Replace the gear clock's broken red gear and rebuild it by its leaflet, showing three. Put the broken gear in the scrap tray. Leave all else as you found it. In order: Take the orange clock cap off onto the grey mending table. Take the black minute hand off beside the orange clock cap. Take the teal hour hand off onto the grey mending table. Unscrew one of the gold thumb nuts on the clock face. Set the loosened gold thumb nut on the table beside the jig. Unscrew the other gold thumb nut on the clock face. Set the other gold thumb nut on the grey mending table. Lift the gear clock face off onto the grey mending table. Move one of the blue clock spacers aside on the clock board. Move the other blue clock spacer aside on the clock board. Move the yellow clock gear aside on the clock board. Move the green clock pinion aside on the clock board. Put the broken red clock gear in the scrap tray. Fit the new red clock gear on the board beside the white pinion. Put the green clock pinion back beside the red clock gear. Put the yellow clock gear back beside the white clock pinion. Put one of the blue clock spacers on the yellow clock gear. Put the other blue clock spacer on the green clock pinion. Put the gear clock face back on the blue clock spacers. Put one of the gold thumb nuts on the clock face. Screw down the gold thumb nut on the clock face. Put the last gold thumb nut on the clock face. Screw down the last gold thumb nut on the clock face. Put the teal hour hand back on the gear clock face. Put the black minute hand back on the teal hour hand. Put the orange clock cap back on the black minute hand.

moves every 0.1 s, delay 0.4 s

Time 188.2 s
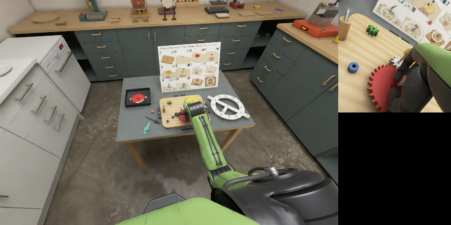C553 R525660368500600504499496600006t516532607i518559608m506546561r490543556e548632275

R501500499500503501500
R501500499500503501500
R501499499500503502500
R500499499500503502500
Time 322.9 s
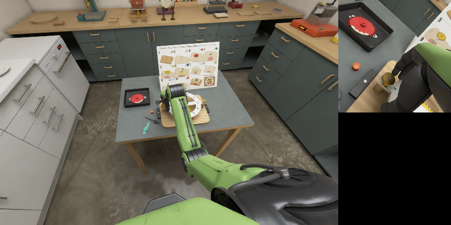C553 R494646376500600500466500594056t515511624i520581625m504582625r488583621e525625289

R511501493500503500500
R516501503499506500500
R519502507499507500500r499494500
R520504508499508500500r499495501
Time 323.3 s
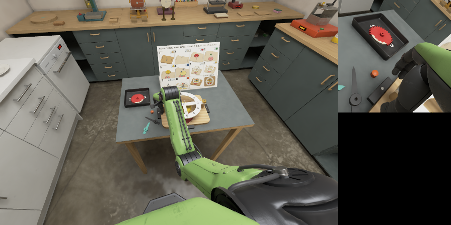C553 R487646370500600500455500590057t515511624i521582625m504583625r488584621e519625286

R525504508499509500500
R525505508498508499500m498494500r500499500
R515506511498505499500m498494500r500501500
R502507515498502499500m499499500
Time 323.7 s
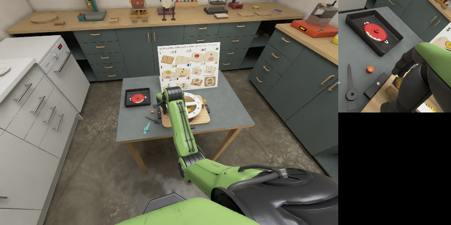C552 R492645371500600501462499592059t515511624i521583625m507587625r488584621e523627286

R488506509498497499500i499499501m500501500
R477501499499492500500r500501500
R473499489500490500500
R475498485500490500500
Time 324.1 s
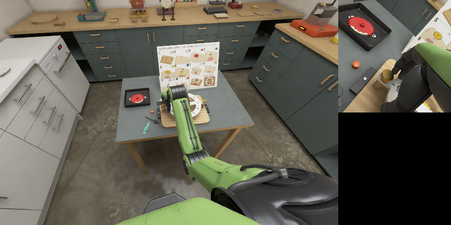C552 R497645375500600501469499595057t515511624i521584625m504582625r487582622e526626288

R487499484500493500500
R500500485500498500500
R511501493500503500500
R516501502500506500500
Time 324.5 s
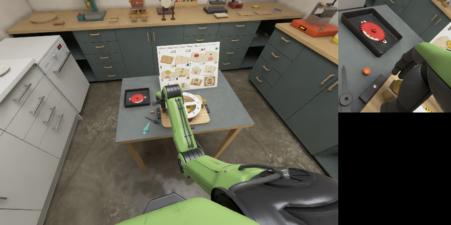C553 R489646374500600500459500591057t515511624i521583626m504583625r487583622e522625288

R519502507499508500500r500494500
R520503508499508500500r499494500
R524505508499508500500m498495501
R523507507498508499500r499500500
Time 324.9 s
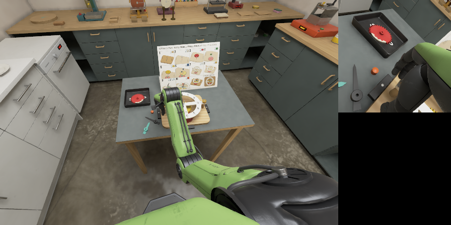C553 R489646370500600501458499591057t515511624i521583626m504583625r488588622e520626284

R514507511m498495501r500501500
R505507515i498498500m500499500
R501507513m500501500r501501500
hold
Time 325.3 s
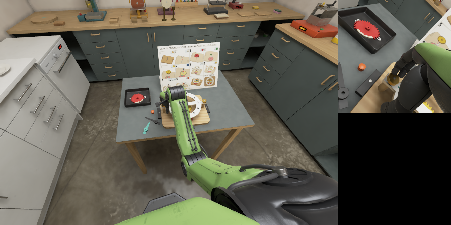C552 R495645373499600502467498594058t515511624i522584626m504584625r487582621e525627286

R501500502500501500500
hold
hold
hold
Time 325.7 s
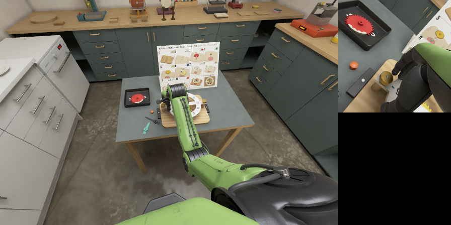C553 R497647377500600500469500595057t515511624i521582626m504582626r487583621e526625289

R500499501
R500495500
R500491500
R500488500
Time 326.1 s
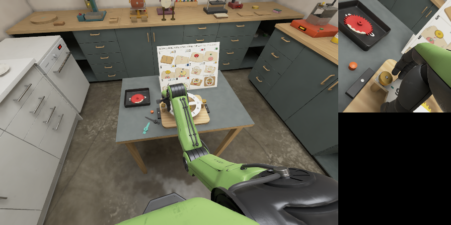C553 R497646377500600500470500595057t515511624i520582626m504583626r488583621e526625290

R500488500
hold
hold
hold
